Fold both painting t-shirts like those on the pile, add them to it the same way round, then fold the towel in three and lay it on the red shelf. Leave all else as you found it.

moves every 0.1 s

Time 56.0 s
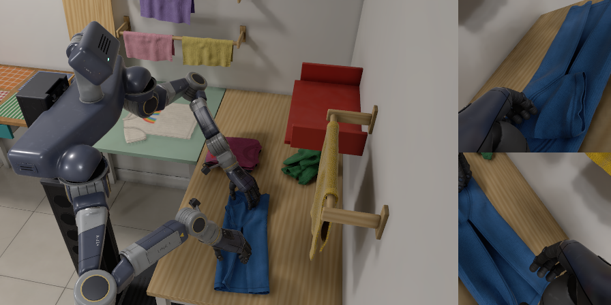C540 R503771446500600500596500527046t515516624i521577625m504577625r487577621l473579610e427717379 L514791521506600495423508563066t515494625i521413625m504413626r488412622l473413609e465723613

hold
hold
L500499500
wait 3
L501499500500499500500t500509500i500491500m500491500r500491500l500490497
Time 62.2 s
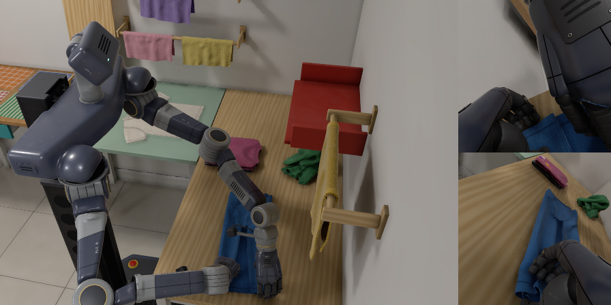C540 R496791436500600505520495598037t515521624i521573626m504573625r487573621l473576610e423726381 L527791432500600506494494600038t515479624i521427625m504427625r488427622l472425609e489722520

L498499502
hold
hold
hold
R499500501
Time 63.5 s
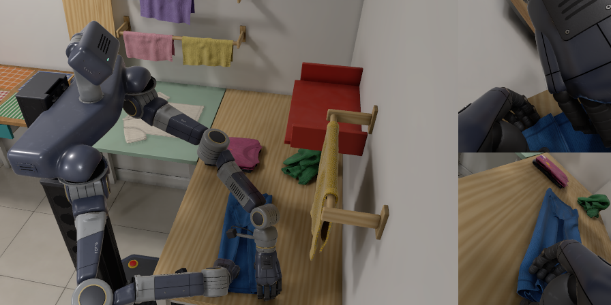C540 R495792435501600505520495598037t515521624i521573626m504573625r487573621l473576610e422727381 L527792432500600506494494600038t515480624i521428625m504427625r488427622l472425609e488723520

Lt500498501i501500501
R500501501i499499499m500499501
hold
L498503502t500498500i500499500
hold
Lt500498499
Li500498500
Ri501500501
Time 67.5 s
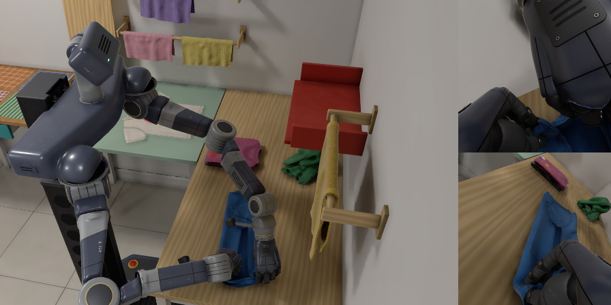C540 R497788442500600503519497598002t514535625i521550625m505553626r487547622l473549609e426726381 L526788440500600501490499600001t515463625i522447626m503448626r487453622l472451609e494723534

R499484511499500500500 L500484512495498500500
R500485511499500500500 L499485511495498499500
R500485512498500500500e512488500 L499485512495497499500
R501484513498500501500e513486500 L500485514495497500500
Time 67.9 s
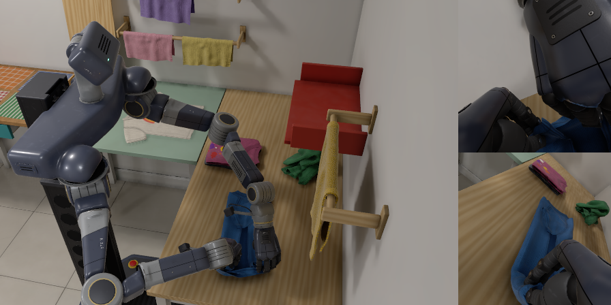C540 R497781447500600500520500598002t514535625i521550625m505553626r487547622l473549609e429721381 L527781444501600493487507599001t515463625i522447626m503447626r487453622l472451609e496723544

R501484516498500501500e514488501 L501484516494497499500
R501484517497500500500e515488502 L500484517494497499500e501499527
R500484519496500500500e517487503 L500484519494497499500e500499528
R500484520496500501500e520485505 L500484521493497499500e498501529
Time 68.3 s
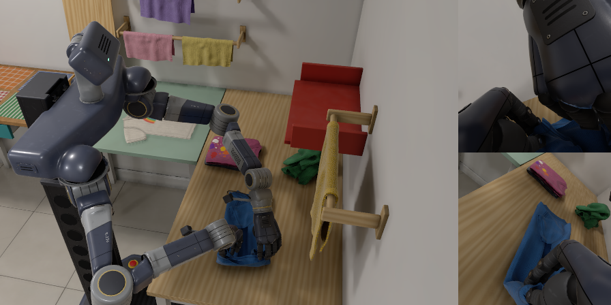C540 R498774454499600496519504598002t514535625i521550625m505553626r487547622l473549609e436716381 L527774452504599484482516597001t515463625i522447626m503447626r487453622l472451609e497722557

R501484523496500501500e522486507 L500484523493498499500
R502484525496500500500e525484510 L501485525493498499500
R501486526495500501500 L501486527493498499500
R501488528495500501500 L501487528493498499500
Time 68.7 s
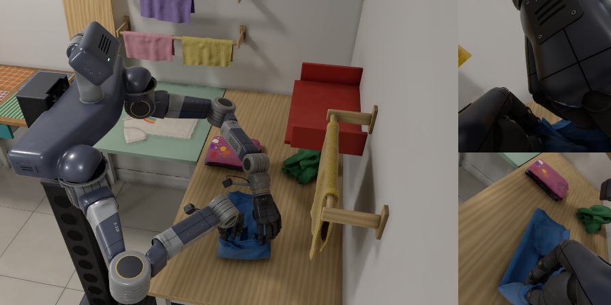C540 R499767465498599489519512597001t514535625i521550625m505553626r487547622l473549609e446708385 L528768462506596474480527594001t515463625i522447626m503447626r487453622l472451609e494725571

R501489530494500501500 L501489529493499498500
R501489531494500501500e532483524 L501490531493500498500
R502491532494500501500e532481527 L502491532493500499500
R502494532493500501500 L501494532494500499500
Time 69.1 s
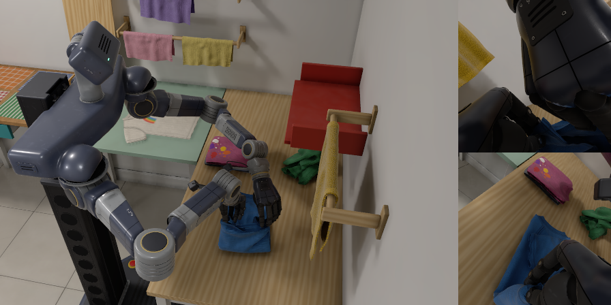C540 R500763478496598479519521596001t514535625i521550625m505553626r487547622l473549609e460700395 L530764476508593463480538590001t515463625i522447626m503447626r487453622l472451609e486731585

R501497533493500501500 L501498532495501499500e479515521
R501499533493499501500 L502499532495502499500e479514517
R502502532493499501500 L502502532495503499500e479516513
R502504532494499501500 L501504531496504499500e480516510
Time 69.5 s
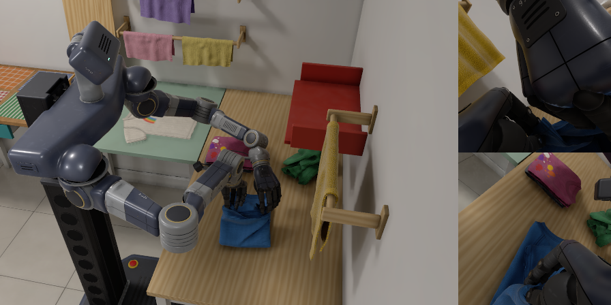C540 R501764492494595468517532593001t514535625i521550625m505553625r487547622l473549609e472696411 L531764490509589456483545588001t515463625i522447626m503447626r487453622l472451609e476738593

R501504531494499501500 L501505530496504500500e483513507
R501505528494499501500 L502506529496504500500
R501507527495499500500 L502507527497504499500
R501510526495500500500 L501509525498505499500
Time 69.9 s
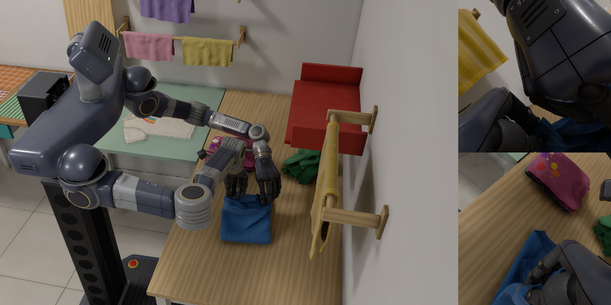C540 R502766505493591460515540590001t514535625i521550625m505553625r487547622l473549609e480696427 L532767502507587450489550586000t515462625i522447626m503447626r487453622l472451609e468743596

R501512523495500500500 L501511523498505500500
R500513521496499500500 L501513521498504500500
R500514519497499501500 L501514519499504500500e498502500
R500513518497499501500 L501513517499504500500
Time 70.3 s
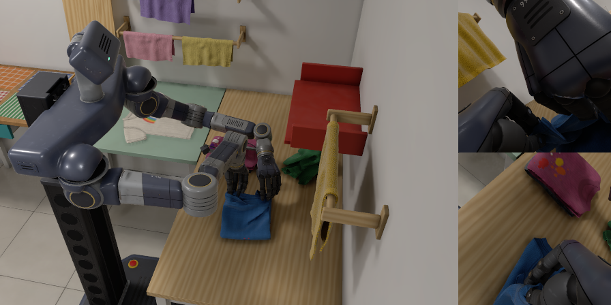C540 R503773514492589454514546587001t514535625i521550625m505553625r487547622l473549609e483699441 L533773512503585448495552585000t515462625i522447626m503447626r487453622l472451609e465746596

R500513515497499500500e502504526 L500513515499503500500
R500513513497499499500 L500513513499503500500
R500512512498499500500 L500513511500503500500
R500513511498499500500 L500513510500502500500
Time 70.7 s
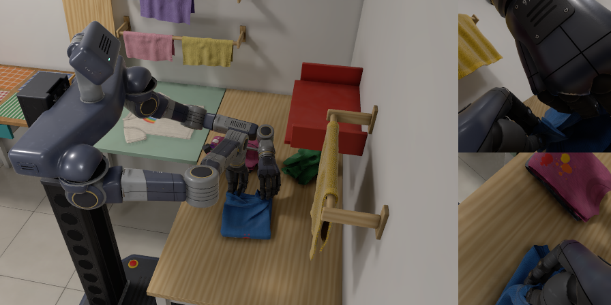C540 R504778520492586450512550586001t514535625i521550625m505553625r487547622l473549609e483702451 L533779518501584446499554584000t515462625i522447626m503447626r487453622l472451609e465747595

R500514509498499500500 L500513509500502500500
R499513509498499500500 L500513509500502500500e504498497
R499513508499498500500 L500513508500502500500e504497497
R499512507499498500500 L499512507500502500500
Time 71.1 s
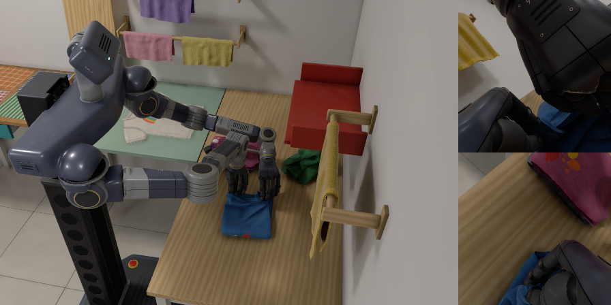C540 R504785524493585448510553584001t514535625i521550625m505553625r487547622l473549609e482705458 L534785522499584446501554584000t515462625i522447626m503447626r487453622l472451609e466747594

R499508504 L499507503
hold
hold
hold
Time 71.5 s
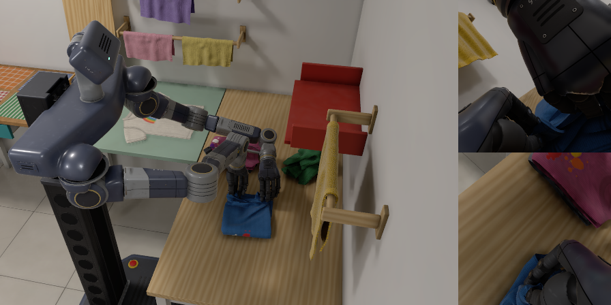C540 R504786525493585447510553584001t514535625i521550625m505553625r487547622l473549609e482707460 L534786522499584446502554584000t515462625i522447626m503447626r487453622l472451609e466748593

hold
R499499499
L499500498
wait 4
R499499499
Rt505536483i498483492m500491496r500501500 Lt504465483i497523490m502511494r500499500l500499500
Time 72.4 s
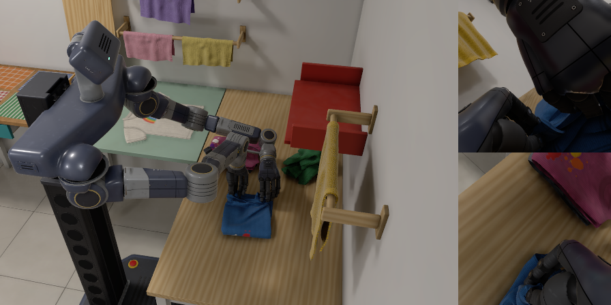C540 R504786525493585447510553584001t514535625i521550625m505553625r487547622l473549609e482707460 L534786522499584446502554584000t515462625i522447626m503447626r487453622l472451609e466748593

Rt504523490i499494496m499499497r499508501l499506501 Lt502479491i498511495m501503497r499493501l499494501
R499498500501501499500t502501498i500512501m499510500r499515501l498516501 L499498500501500500500t500501498i499493500m500490499r500487501l499486501
R499498501502501499500t501490499i500518500m500511499r500517500l499521500 L499498501502500500500t500513499i500489498m499488499r499480500l500483500
R499499501502500499500t501485500i500517499m500514500 L499498501502500500500t500516500i500484499m500487499r500483500l500487500
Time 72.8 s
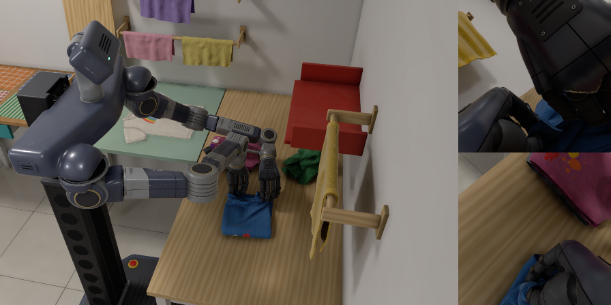C540 R504786526493586449511552585010t515536624i521560626m504561625r487560622l471563610e482707459 L534786522499585447502553585009t515464623i521442626m504439625r487440622l471439610e466747594

R499499502502500500500m500509501r501508499l501508499 L499499502502500500500t500514501i500487499m500491500r501490499l500490499
R499499502503500500500t500495500i500504500m500505501r501506499l501503499 L499499502503500499500t500505500i500494500l501494499
R499499502504500499500i500500501r500504500 L500499502504500499500m500499500
R499499502505500499500 L500499503505500500500t500499500
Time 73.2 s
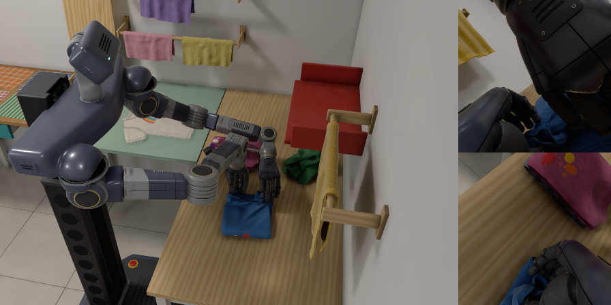C540 R504785527494588452511548587032t515524624i521570625m504570625r488569621l472572609e482707458 L534786524499587451502549587032t515477624i521430625m504430625r488430622l472429609e467746595

R499500503507500499500t500501500 L499499503507500500500
R499500504508500499500 L499499504509500500500
R500500505509500499500 L500498505509500500500t500496500i500501500m500501500r500505500l500505500
R500500505509500499500 L500499505509500500500t500492498i500504499m500502499
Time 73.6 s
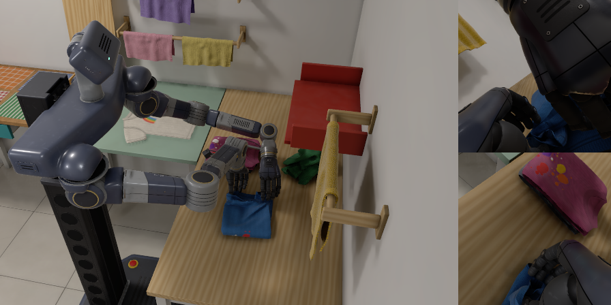C540 R505786529495593463512537592030t515524624i521570626m504570625r487570622l472572609e482709453 L534786526499592462502538592030t515475624i521431625m504431625r488431622l472429609e468743597

R499500506508500499500e500503491 L500499506509500500500r500505500e506488506
R500500506508500499500 L499499506509500500500t500497500i500502500m500502500l500503500e505488506
R500500506508500499500 L499499507509500499500t500501501i500499501m500500501e505489504
R499500507508500499500 L500500507508500499500t500507502i500497501m500498501r500498500l500498500e505490503
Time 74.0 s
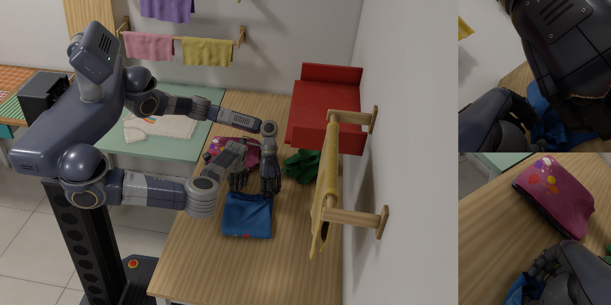C540 R505786533497597475512525596030t515524624i521570626m504570625r487570622l472572609e482711449 L535787530500597475502525597022t515470623i521433625m504433625r488436622l472434609e470738599

R500500508507500499500 L500500507507500500500r500494500l500494500
R500499509507500499500 L500500508507500500500
R500499509507500499500 L500499509507500500500
R500500509507500499500 L499499508507500500500
